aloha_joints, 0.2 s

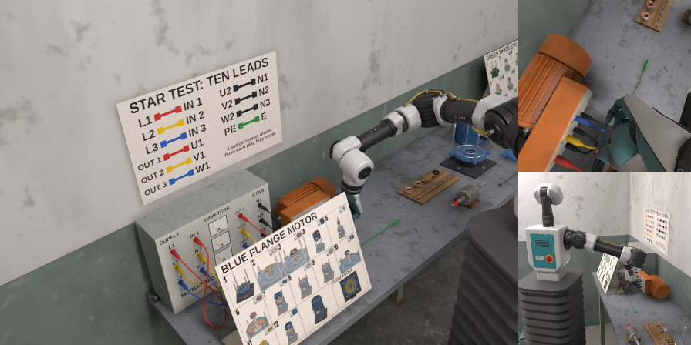R joints -15 75 104 -122 75 3, 356 -456 109, 68 -1 -73, -70 -32 -64, 10, tips 17 29 106, 17 65 107, 6 44 69, -10 41 61, -22 40 55. Torso joints 448. Base. Camera 763 639 1004, -15 -84 -52, -97 24 -9
[-0.262, 1.306, 1.812, -2.129, 1.315, 0.049, 0.11, 0.017, 0.029, 0.106, 0.017, 0.065, 0.107, 0.006, 0.044, 0.069, -0.010, 0.041, 0.061, -0.022, 0.040, 0.055, 0.448, 0.000, 0.000, 0.000]

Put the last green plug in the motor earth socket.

[-0.287, 1.329, 1.852, -2.122, 1.308, 0.093, 0.11, 0.017, 0.029, 0.106, 0.017, 0.066, 0.107, 0.006, 0.043, 0.073, -0.010, 0.039, 0.064, -0.021, 0.040, 0.057, 0.448, 0.000, 0.000, 0.000]
